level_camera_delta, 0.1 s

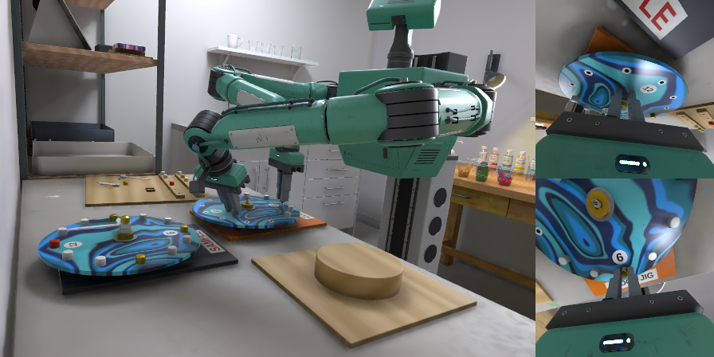R 58 232 951, 0 100 0, -43 0 90, 12. L -63 240 836, 27 84 46, -87 0 50, 13. Base. Camera 292, 2 19 98, 100 -8 0

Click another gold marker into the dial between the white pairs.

R499507500500500500488 L501507499499500500501 B500500500
